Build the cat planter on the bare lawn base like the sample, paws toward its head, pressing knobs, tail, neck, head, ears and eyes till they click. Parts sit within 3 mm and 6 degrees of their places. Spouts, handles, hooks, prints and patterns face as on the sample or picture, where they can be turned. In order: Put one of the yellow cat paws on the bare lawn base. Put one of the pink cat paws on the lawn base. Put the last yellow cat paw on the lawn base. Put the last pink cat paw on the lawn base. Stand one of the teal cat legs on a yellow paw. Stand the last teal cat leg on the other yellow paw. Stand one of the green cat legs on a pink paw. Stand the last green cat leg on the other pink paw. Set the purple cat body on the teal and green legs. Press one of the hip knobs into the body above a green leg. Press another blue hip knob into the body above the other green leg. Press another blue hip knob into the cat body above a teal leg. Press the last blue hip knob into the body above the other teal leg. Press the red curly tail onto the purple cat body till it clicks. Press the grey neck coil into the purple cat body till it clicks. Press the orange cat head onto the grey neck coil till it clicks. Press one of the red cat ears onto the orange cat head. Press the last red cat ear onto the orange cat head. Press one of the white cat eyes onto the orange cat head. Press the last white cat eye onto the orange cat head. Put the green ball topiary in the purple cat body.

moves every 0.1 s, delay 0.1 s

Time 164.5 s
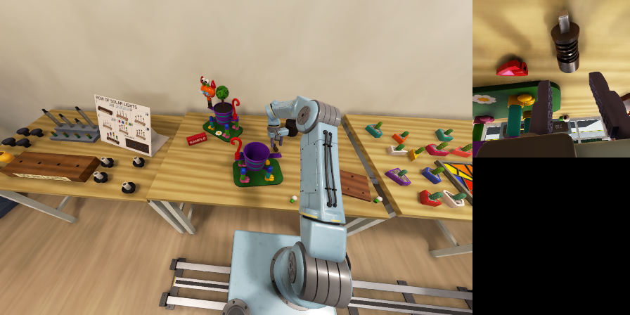C551 R549661406508594467597500523038e560572353

R504513503
R504516503
R503515502e506513505
R503513502e506511503
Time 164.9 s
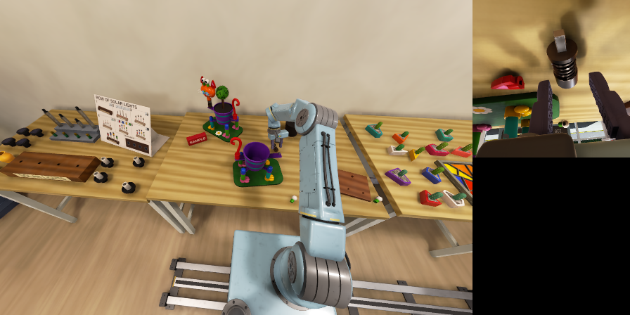C551 R551666407508594467597500523038e561576355

R503510501e503507502
R501505500e500503501
hold
hold
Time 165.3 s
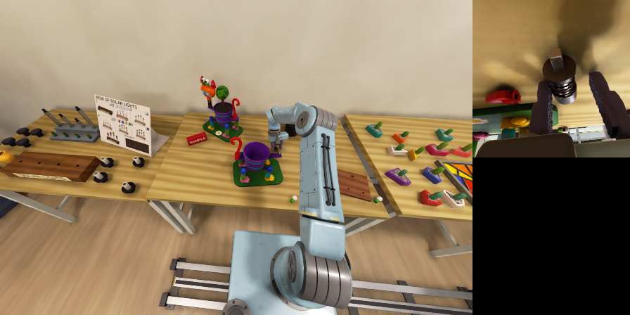C551 R552669407508594467597499523038e562579356

R500500500500500500480
R500500500
hold
hold
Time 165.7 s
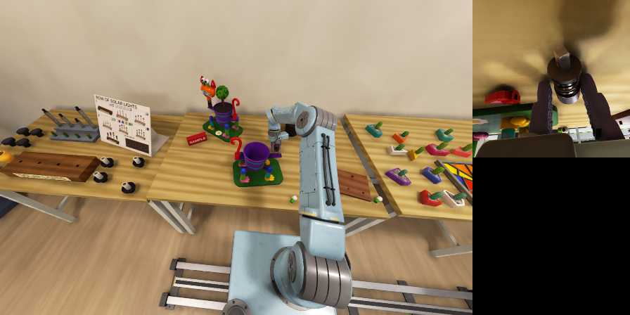C551 R552669407508594467597500523025e562579356

hold
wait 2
R500500500500500500490
hold
hold
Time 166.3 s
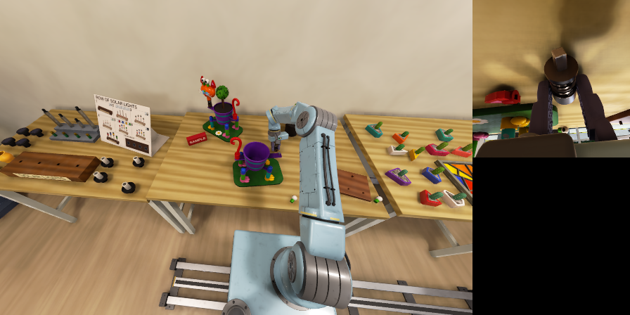C551 R552669407508594467597500523024e562579356

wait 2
R500491500
R500481500501500501500
R500471501504500501500
R500467502508500502500
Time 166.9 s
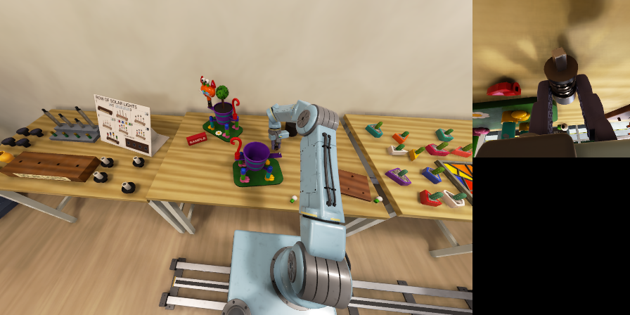C551 R552665407508594467597500523024e563576354

R499466502512500503500
R500468502515500503500
R499470503516500504500
R499471503515500504500
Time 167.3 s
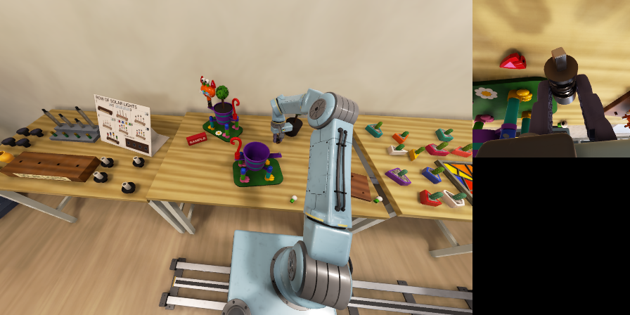C551 R552651408504599484597500523024e566562346

R500474502510501502500
R500480501505500501500
R500490501
hold
